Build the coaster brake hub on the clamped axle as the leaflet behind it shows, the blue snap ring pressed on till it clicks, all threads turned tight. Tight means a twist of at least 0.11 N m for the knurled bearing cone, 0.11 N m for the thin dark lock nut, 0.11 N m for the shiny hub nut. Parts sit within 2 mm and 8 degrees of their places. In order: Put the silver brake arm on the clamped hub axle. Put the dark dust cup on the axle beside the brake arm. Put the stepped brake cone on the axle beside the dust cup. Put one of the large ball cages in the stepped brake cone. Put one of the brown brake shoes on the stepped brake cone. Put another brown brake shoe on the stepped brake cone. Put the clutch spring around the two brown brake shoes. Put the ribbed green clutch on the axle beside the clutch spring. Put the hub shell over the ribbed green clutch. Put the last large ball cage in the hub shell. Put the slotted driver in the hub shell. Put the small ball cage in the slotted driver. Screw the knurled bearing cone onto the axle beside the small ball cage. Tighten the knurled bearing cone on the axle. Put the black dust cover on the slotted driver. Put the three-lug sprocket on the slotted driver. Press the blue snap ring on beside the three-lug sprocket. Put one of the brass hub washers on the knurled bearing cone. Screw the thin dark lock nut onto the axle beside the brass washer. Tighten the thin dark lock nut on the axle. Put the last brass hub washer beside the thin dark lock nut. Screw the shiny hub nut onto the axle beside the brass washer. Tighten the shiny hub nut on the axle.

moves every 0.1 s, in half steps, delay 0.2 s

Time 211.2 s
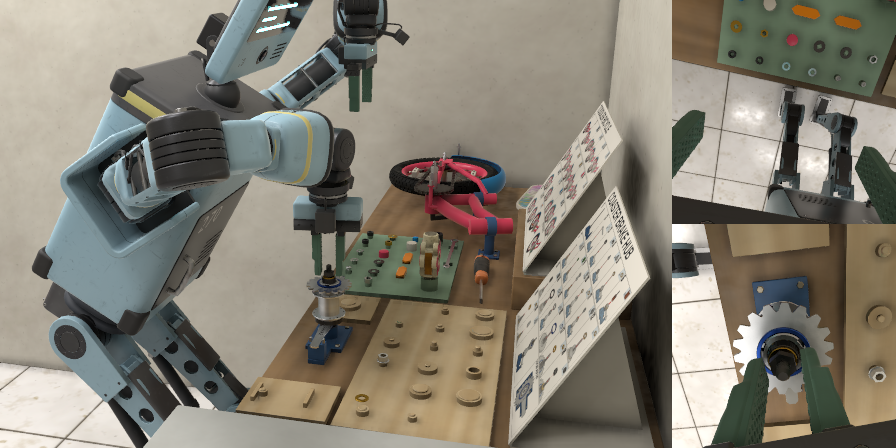C518 R499625561500600500599500489025e454557499 L515571663500600500476500403110e510549732

R500500500500396500500
R500500500501392498500
R500502500500392500500e503514497
R500500500500390500500
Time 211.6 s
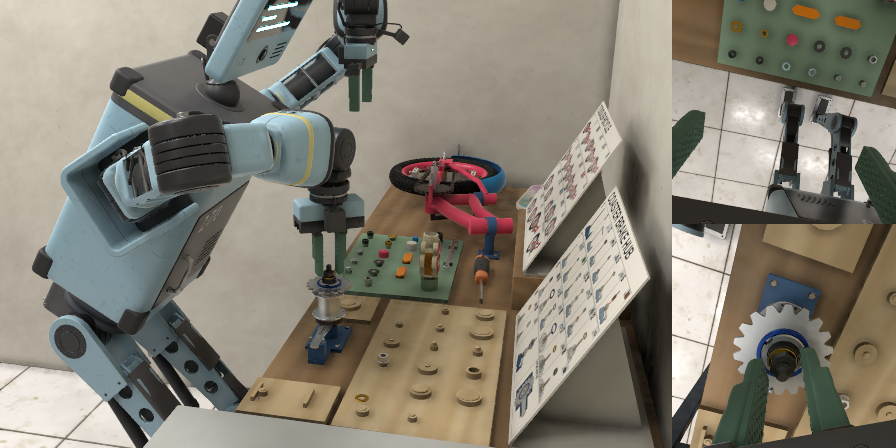C518 R499625562500600500592500540025e455559499 L515570663500600500476500403110e510549732

R500498500500390500500
R500500500501392498500e501512496
R500502500501392498500
R500500500500392500500
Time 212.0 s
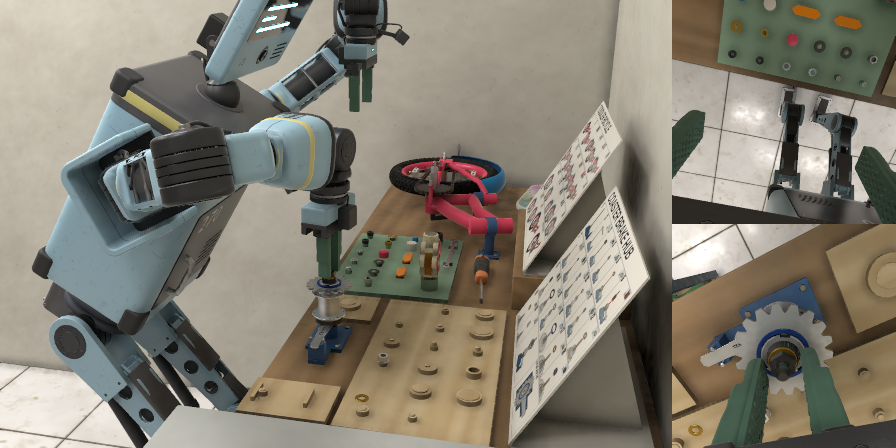C518 R499625562500600500525500597025e456563497 L515571663500600500476500403110e510549732

R500500500500392500500e503510499
R500500500501392498500
R498500499501390498500
R500500500500390500500e503508499
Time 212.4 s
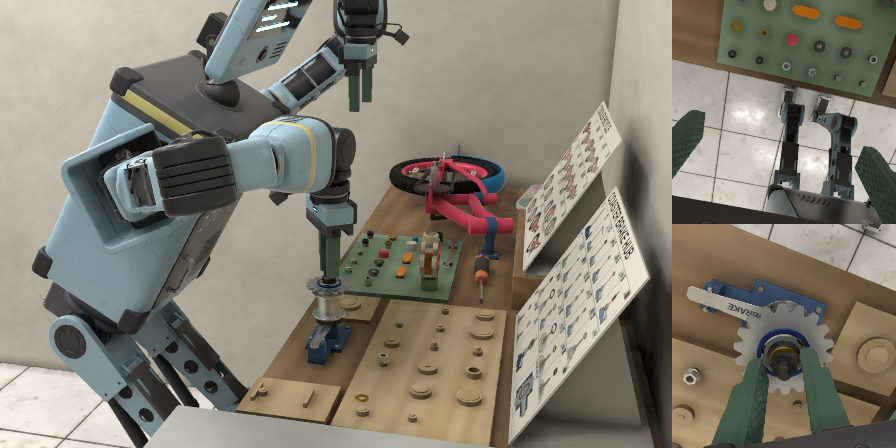C518 R499625562500600500448500585025e456565497 L515571663500600500476500403110e510550732

R502500501498392499500
R500500500498392499500
R500500500500392500500
R500500500500392500500e503510499
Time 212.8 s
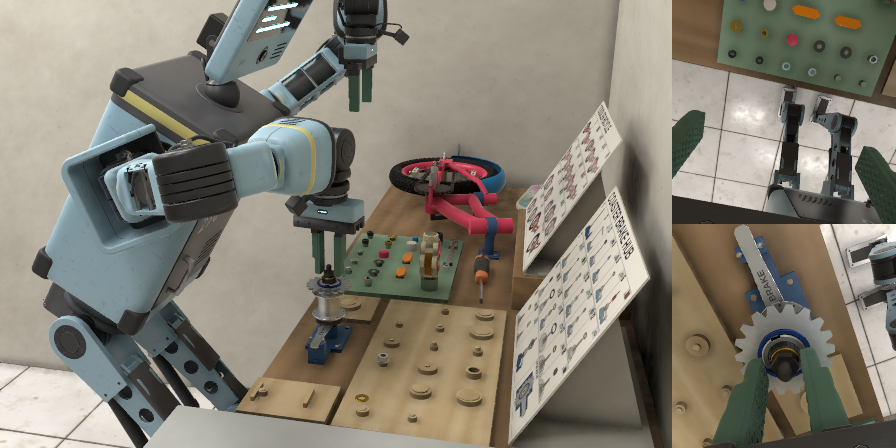C518 R499625562500600500402500521025e457568496 L515571663500600500476500403110e510549732

R500500500500392500500
R500500500500390500500e501508498
R500502500500390500500
R500500500500392500500
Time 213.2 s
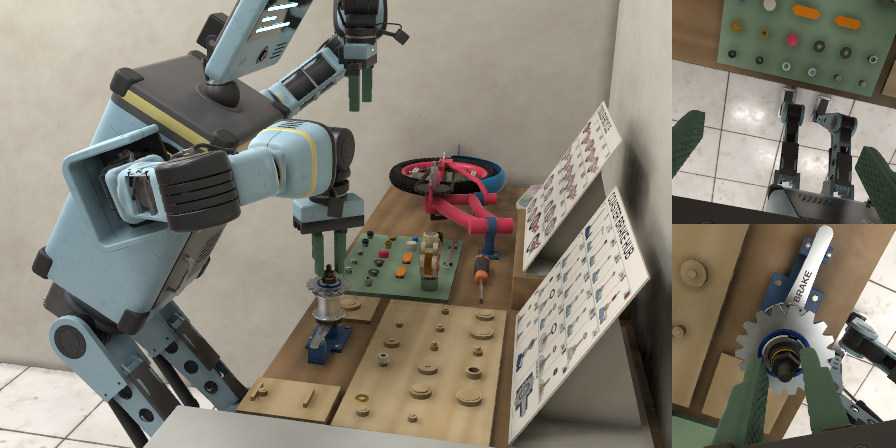C518 R499625562500600500412500453025e457570496 L515570663500600500476500403110e510549732

R500500500500392500500e503510499
R500500500500392500500
R500500500500392500500e501506498
R500500500500398500500
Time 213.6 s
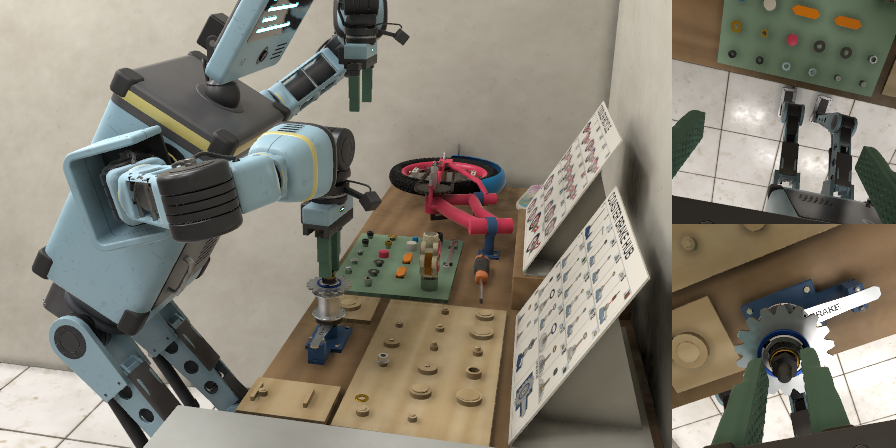C518 R499625562500600500473500404025e458572496 L515570663500600500476500403110e510549732

R500500500500436500500
R500500500500476500500
R500500500
R500500500500500500475
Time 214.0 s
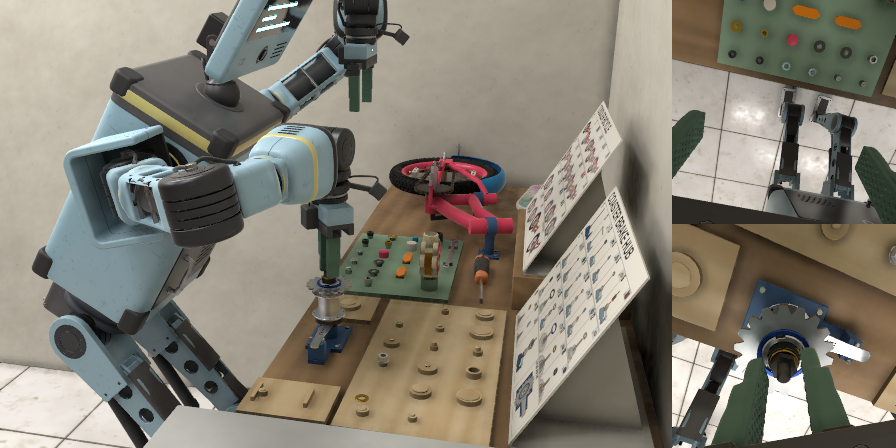C518 R499625562500600500539500408025e458574496 L515571663500600500476500403110e510549732

hold
hold
hold
R501500498500508500500
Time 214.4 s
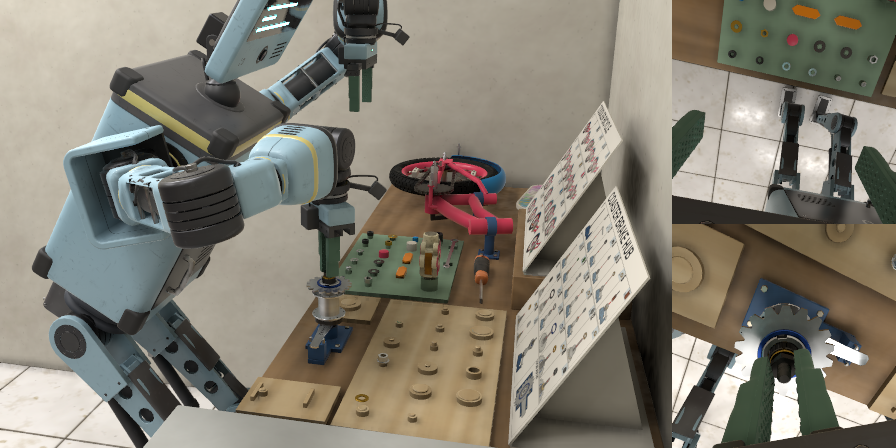C518 R499625562500600501540501409016e458574496 L515571663500600500476500403110e510549732

R501500498500546500500
R501500498500586500500e499488504
R500500500500606500500
R500500500500610500500e497488501
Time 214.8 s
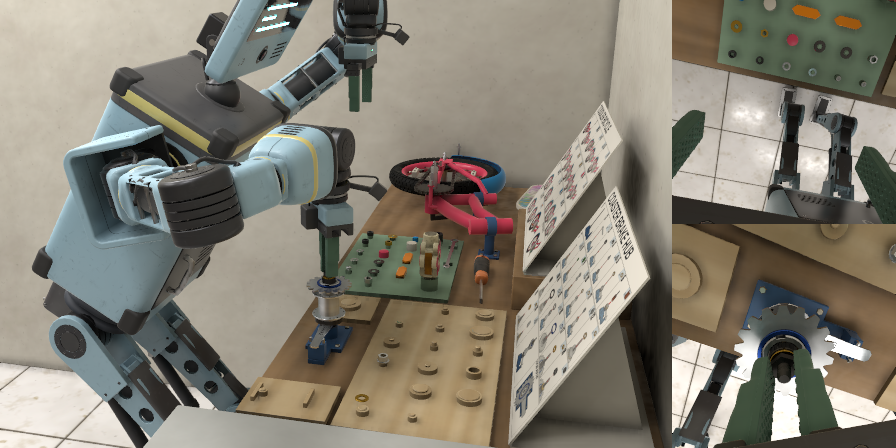C518 R499625562500600501519501402016e458573496 L515571663500600500476500403110e510549732

R500500500500610500500
R500500500500610500500e497488501
R500500500500610500500
R500500500500610500500e496484501
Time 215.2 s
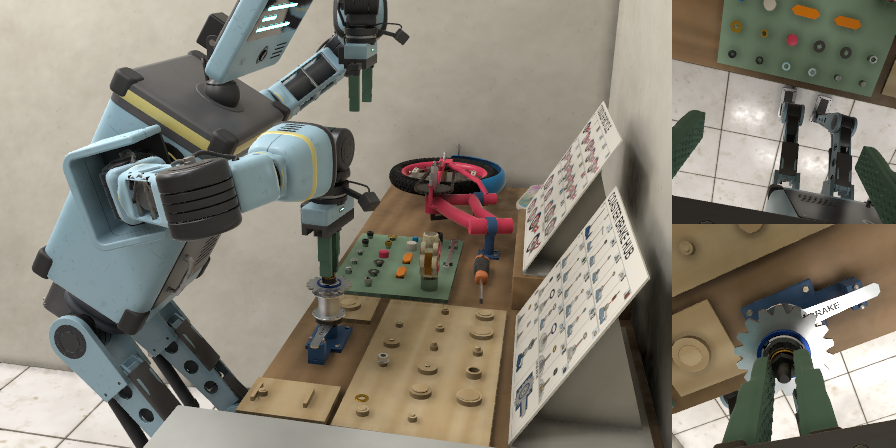C518 R499625562500600500451500413016e458572496 L515570663500600500476500403110e510549732

R500500500502610501500
R502500501502610501500
R502500501502610501500e496488501
R502500501500610500500
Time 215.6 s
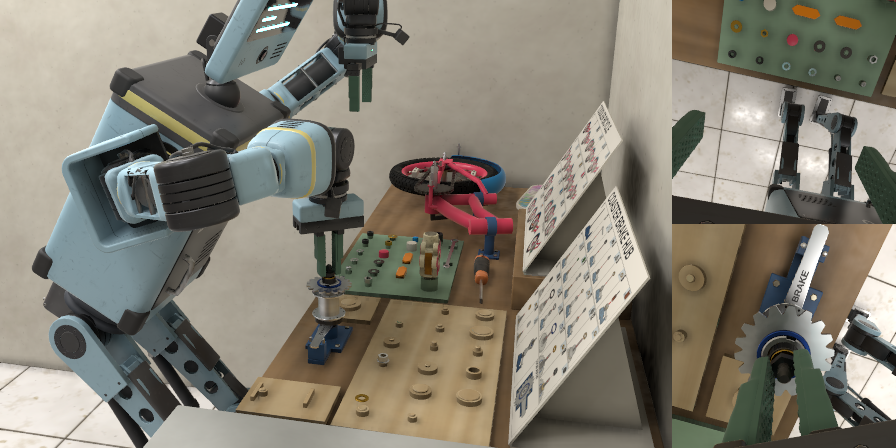C518 R499625561500600500403500476016e457569496 L515571663500600500476500403110e510549732

R502500501500610500500
R502500501500610500500e499486504
R502500501500610500500
R502500501500610500500
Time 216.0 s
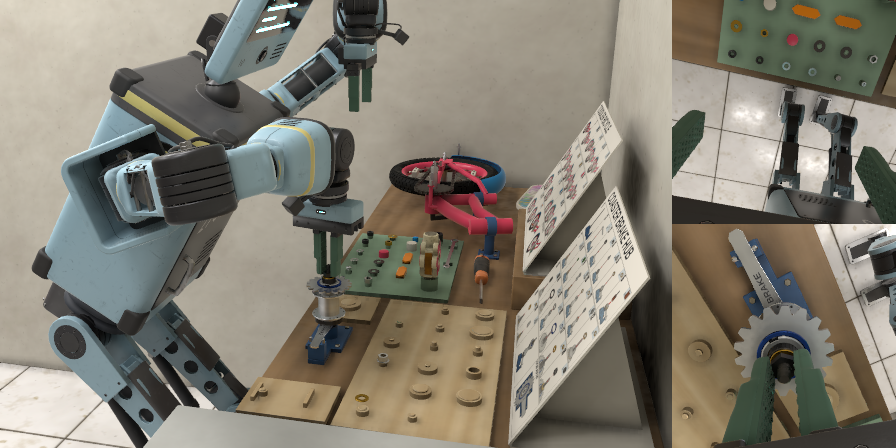C518 R498625561500600500416500554016e456567496 L515571663500600500476500403110e510550732

R502500501500610500500e497484503
R502500501500610500500
R503500499500612500500
R503500499500612500500e498484506
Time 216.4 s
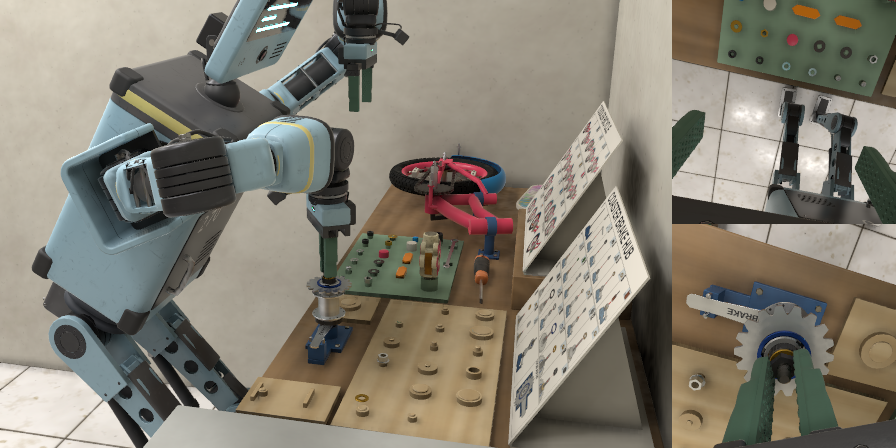C518 R498625562500600500482500598016e456564497 L515571663500600500476500403110e510549732

R503500499500610500500
R503500499500610500500
R503498499500610500500e496482505
R503498499500610500500
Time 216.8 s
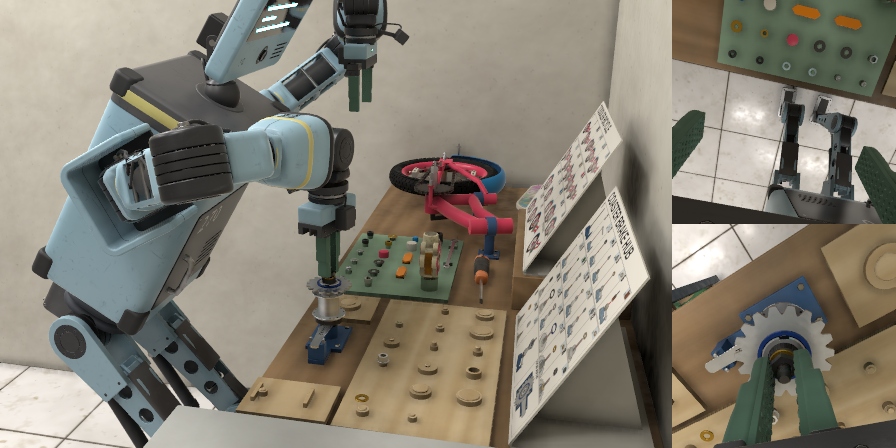C518 R498625562500600500560500580016e455561498 L515571663500600500476500403110e510549732

R503498499500610500500
R503498499500602500500e496482505
R503498499500566500500
hold
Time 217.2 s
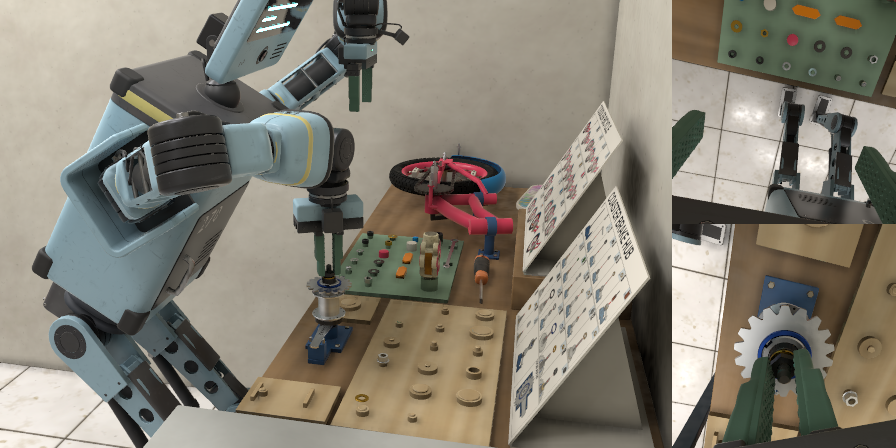C518 R499625562500600500599500512016e455558499 L515571663500600500476500403110e510549732

R501498498500504500500
hold
R501498498500500500510
R501498498500498500509
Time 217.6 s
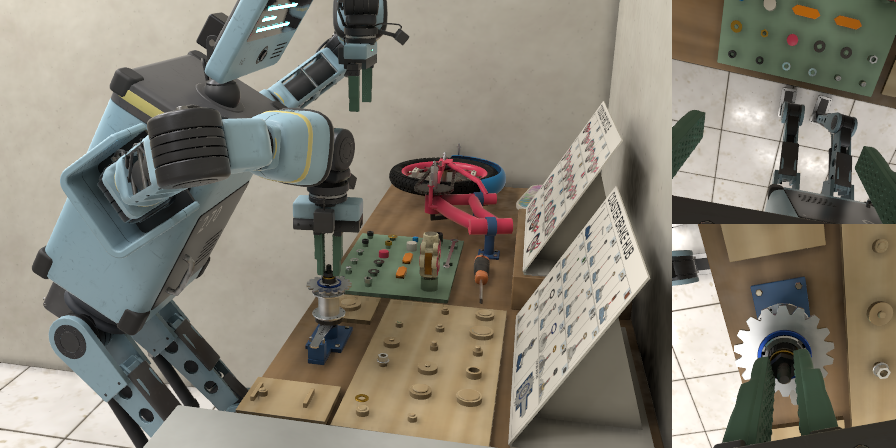C518 R499625562500600500598500482016e455556499 L515571663500600500476500403110e510549732

hold
hold
R500500500500494500500
R500500500500456500500
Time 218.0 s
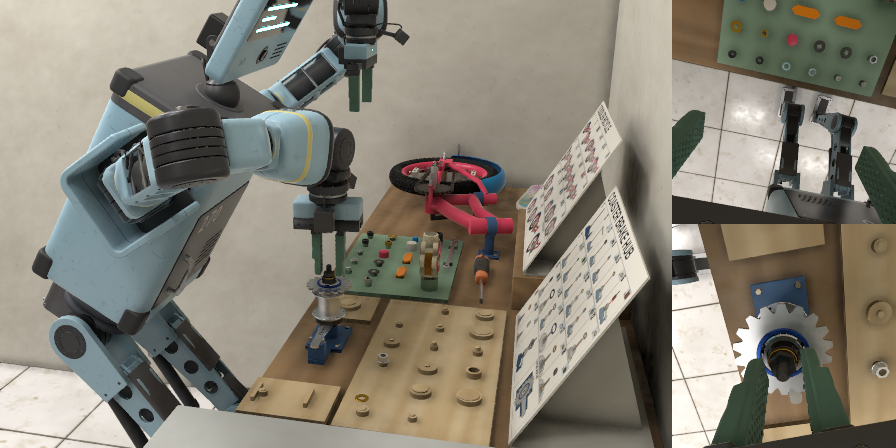C518 R499625561500600500599500483025e454556499 L515571663500600500476500403110e510549732

R500500500500414500500e503512497
R500502500500394500500
R500502500500392500500
R500500500500392500500e503512497
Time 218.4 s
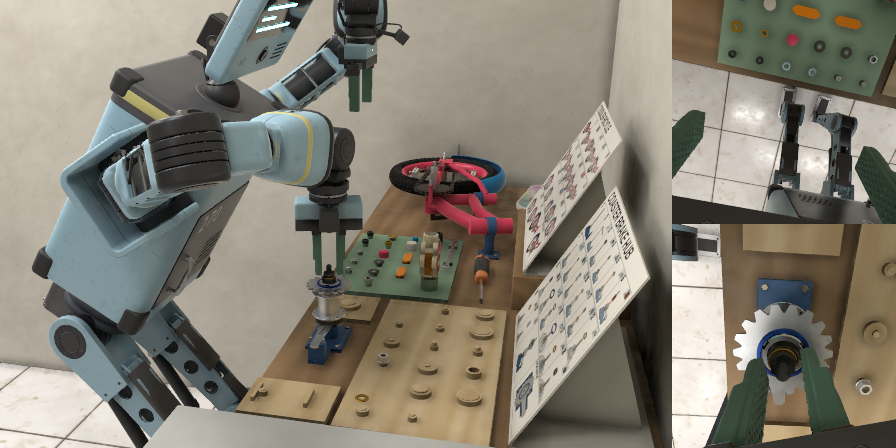C518 R499625562500600500599500515025e455558499 L515571663500600500476500403110e510549732

R500500500500392500500
R500500500501392498500
R500500500501390498500e501514496
R500500500500390500500
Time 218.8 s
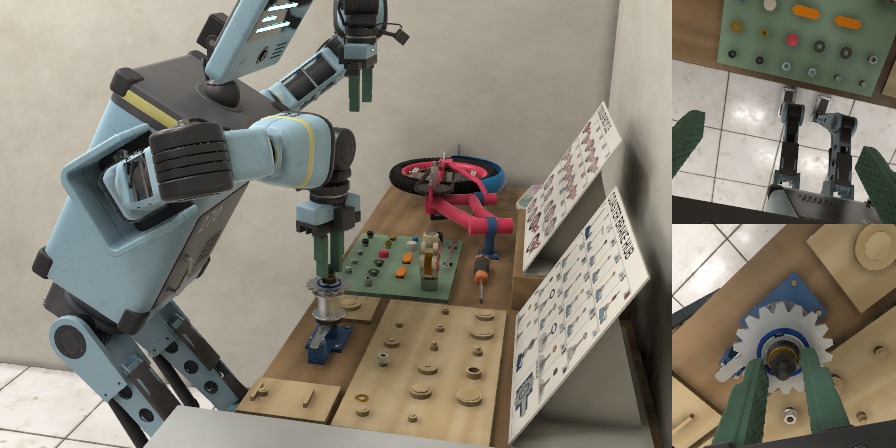C518 R499625562500600500550500587025e456562498 L515571663500600500476500403110e510549732

R500500500498392499500
R500500500500392500500e503508499
R500500500500392500500
R500500500501392498500
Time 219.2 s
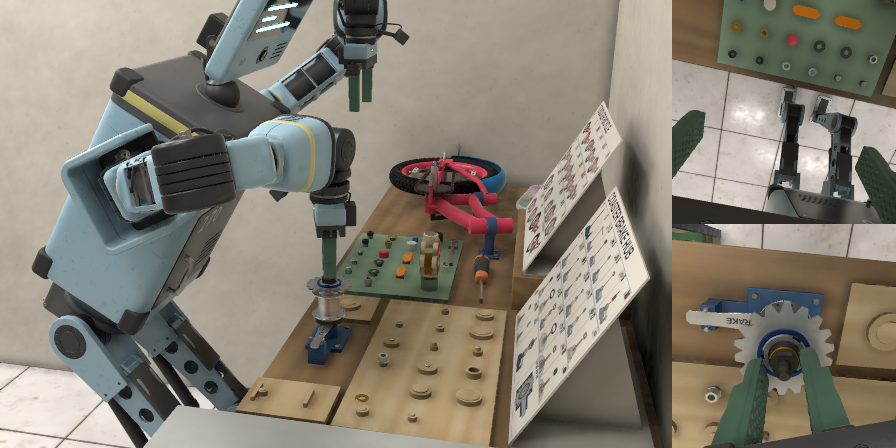C518 R499625562500600500482500598025e456564497 L515571663500600500476500403110e510549732

R500502500501390498500e501516496
R500500500500390500500
R500500500500392500500e504508501
R500500500500392500500
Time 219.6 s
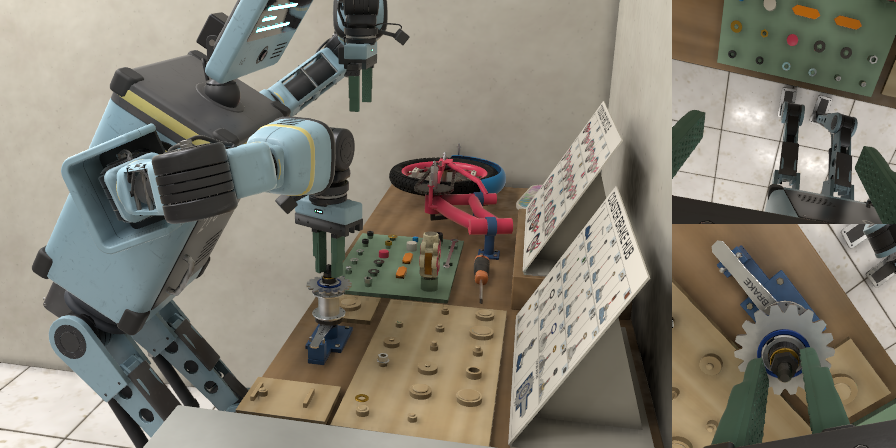C518 R499625562501600500416500555025e456567496 L515571663500600500476500403110e510549732

R500500500500392500500
R500500500500392500500e503510499
R500500500500390500500
R500500500500390500500
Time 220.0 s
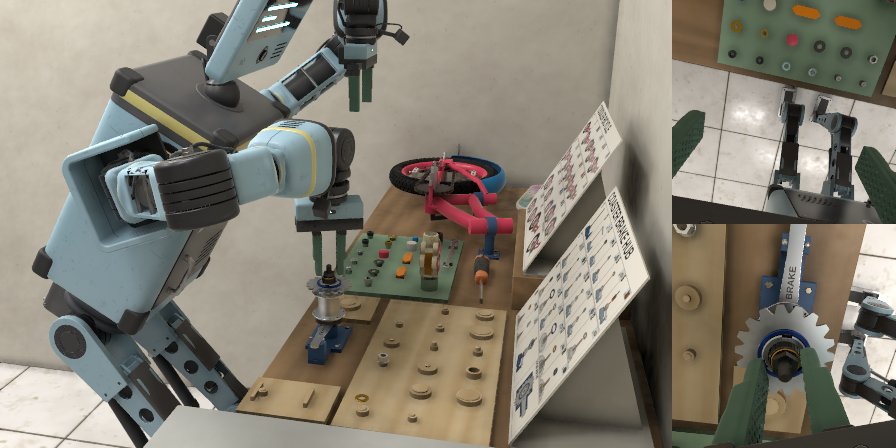C518 R499625562500600500402500478025e457570496 L515571663500600500476500403110e510549732

R500500500500392500500e504508501
R500500500501392498500
R500500500501392498500
R500502500498390499500e503508499
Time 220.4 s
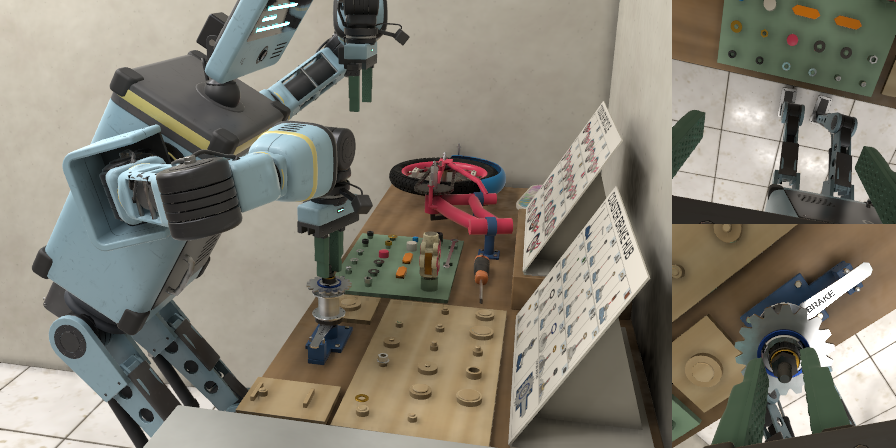C518 R499625562500600500457500410025e458572496 L515571663500600500476500403110e510549732

R500500500498398499500
R500500500500436500500
R500500500
R500500500500496500500
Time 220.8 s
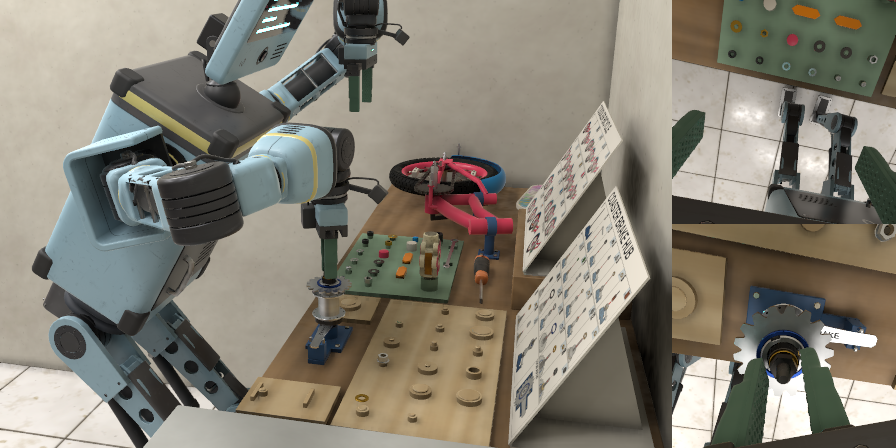C518 R499625562500600500531500405025e458574496 L515571663500600500476500403110e510550732

R500500500500500500475
hold
hold
hold
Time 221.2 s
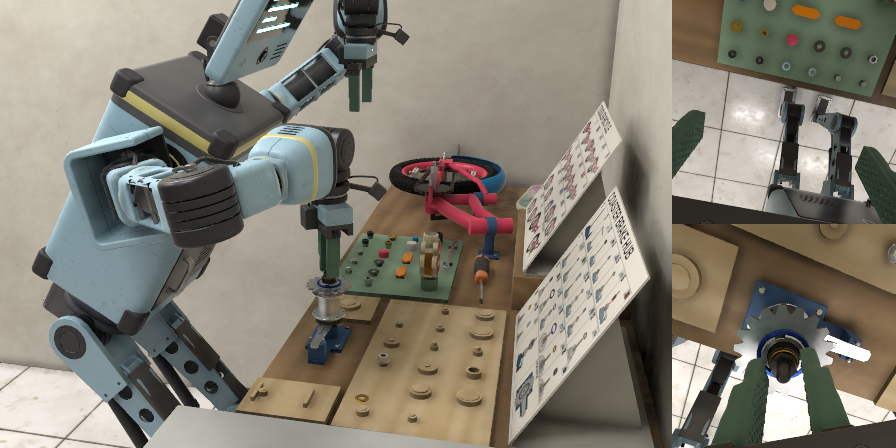C518 R499625562500600500535500406019e458574496 L515571663500600500476500403110e510550732

R500500500500508500500
R500500500500544500500
R500500500500584500500e497488501
R500500500500604500500
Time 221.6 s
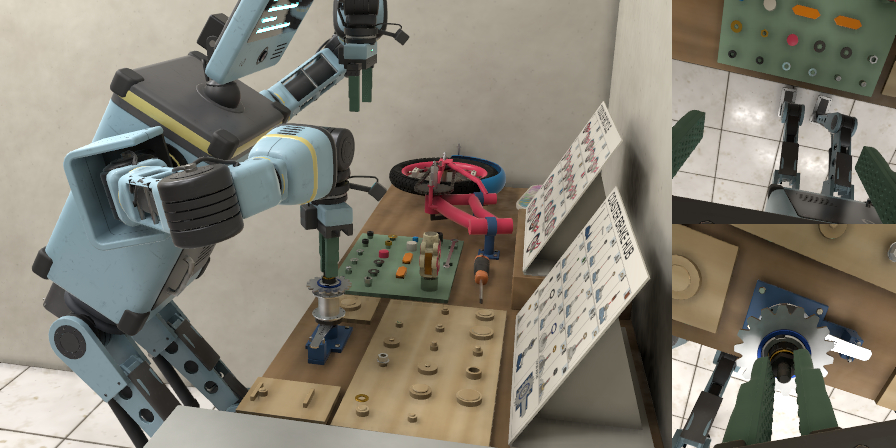C518 R499625562500600500532500405016e458574496 L515571663500600500476500403110e510550732

R500500500499608502500
R500500500499608502500e499486502
R500500500500610500500
R500500500500610500500
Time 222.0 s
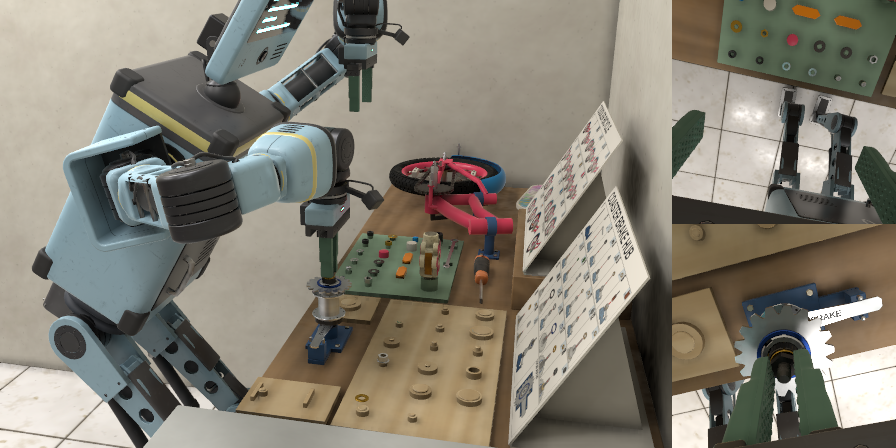C518 R499625562500600500464500407016e458573496 L515571663500600500476500403110e510550732

R500500500500608500500e497490501
R500500500500608500500
R502500501500608500500e496484501
R502498501500608500500
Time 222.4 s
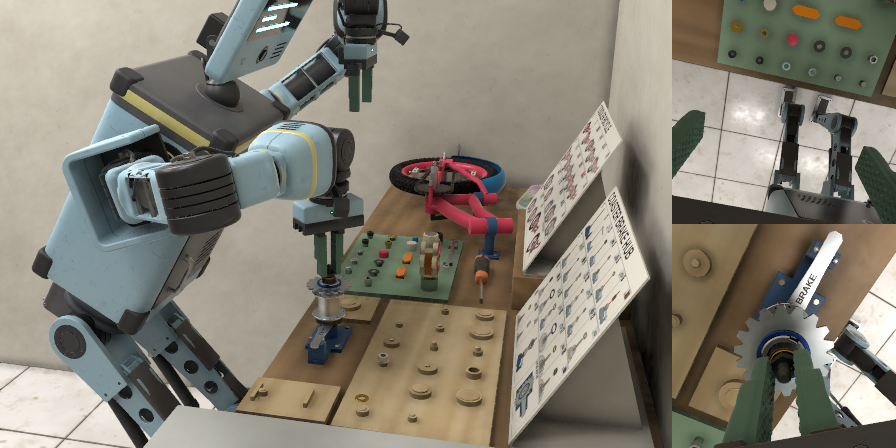C518 R499625562500600500408500461016e457570496 L515571663500600500476500403110e510549732

R502498501500610500500
R502498501500610500500e497488501
R502498501500608500500
R502498501500608500500e497484503
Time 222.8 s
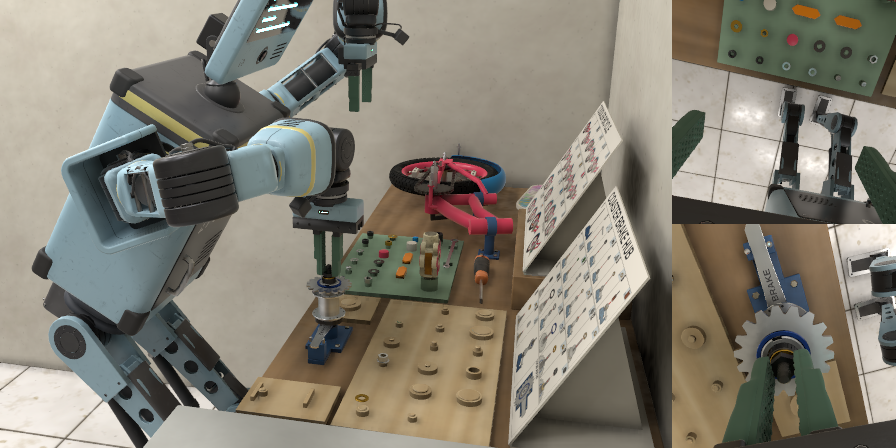C518 R499625561500600500408500540016e457568496 L515571663500600500476500403110e510550732

R502498501500608500500
R502498501500610500500e497484503
R502498501500610500500
R503498499500608500500
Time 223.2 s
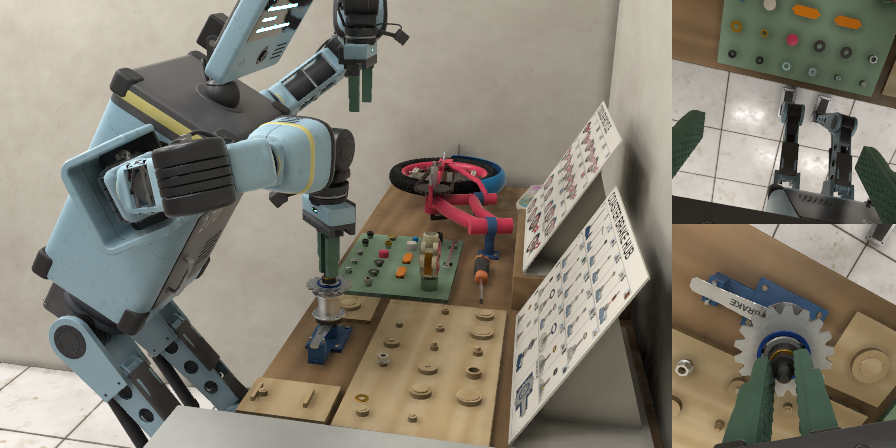C518 R498625562500600500474500597016e456564497 L515571663500600500476500403110e510549732

R503498499500608500500e495484503
R503498499500610500500
R503498499500610500500
R503498499500608500500e496482505
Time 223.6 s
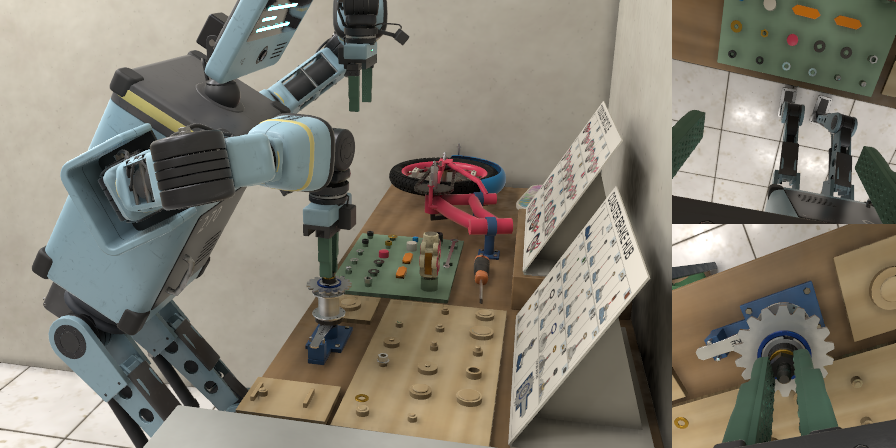C518 R498625562500600500552500585016e455561498 L515571663500600500476500403110e510549732

R503498499500608500500
R503498499500610500500
R503498499500602500500e496480507
R503498499500564500500
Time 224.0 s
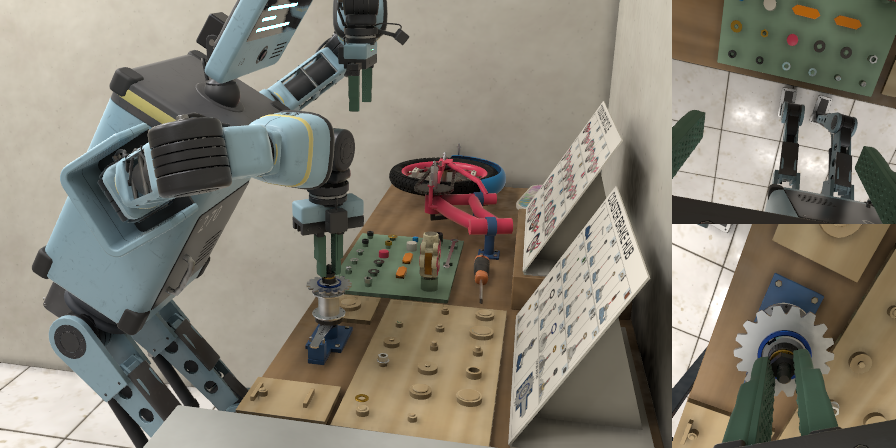C518 R499625562500600501598500522016e455558499 L515571663500600500476500403110e510549732

hold
R501498498500504500500
hold
hold
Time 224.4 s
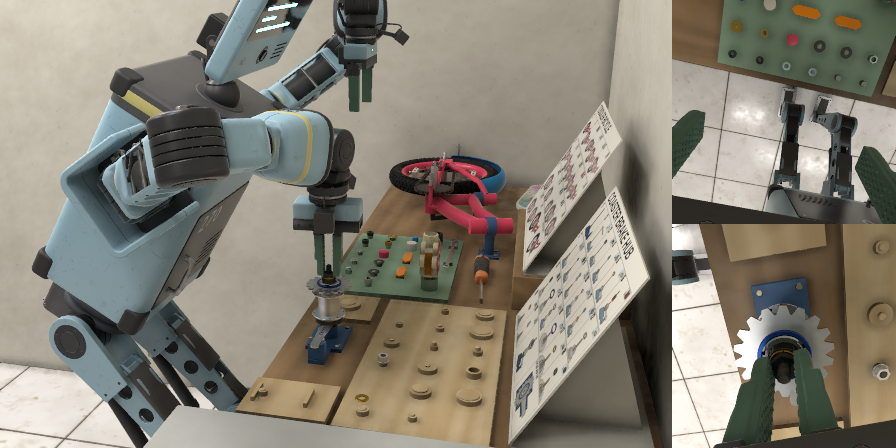C518 R499625562500600501599500483016e454556499 L515571663500600500476500403110e510549732

R501498498500498500510
R503498499500500500509
hold
hold
